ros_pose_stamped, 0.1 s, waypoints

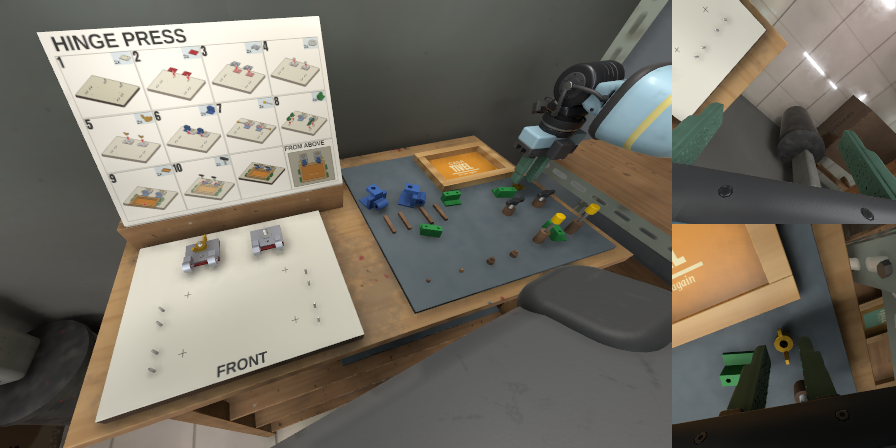R 454 -653 43, 0 0 -100, -28 -96 0, 28. L 399 308 242, -1 0 -100, -42 91 0, 110. Base. Head -25 48. Camera 199 -33 420, 61 -28 -74, -42 -91 0
right_pose: {position: {x: 0.4541, y: -0.6534, z: 0.0432}, orientation: {x: -0.990, y: 0.139, z: 0.001, w: 0.000}}
right_gripper: {position: 0.0280}
left_pose: {position: {x: 0.3991, y: 0.3077, z: 0.2415}, orientation: {x: 0.213, y: -0.977, z: -0.001, w: 0.003}}
left_gripper: {position: 0.1100}
base: {forward: 0.0000, left: 0.0000, turn_left: 0.000}
head: {pan: -0.435, tilt: 0.838}

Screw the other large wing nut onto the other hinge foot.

right_pose: {position: {x: 0.4542, y: -0.6531, z: 0.0251}, orientation: {x: -0.990, y: 0.139, z: 0.000, w: 0.000}}
left_pose: {position: {x: 0.3992, y: 0.3074, z: 0.2411}, orientation: {x: 0.213, y: -0.977, z: 0.000, w: 0.003}}
base: {forward: -0.0001, left: 0.0001, turn_left: 0.000}
head: {pan: -0.429, tilt: 0.838}
